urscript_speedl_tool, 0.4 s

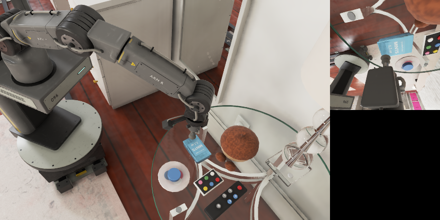R 98 687 433, 0 100 0, 51 0 -86, 40. Base. Camera 741, 1 78 62, 100 -1 0

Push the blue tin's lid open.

speedl(in_tool([0.001, 0.003, 0.069, 0.00, 0.00, 0.02]), a=5)
rq_move(255)
set_base([0.000, 0.000, 0.000])
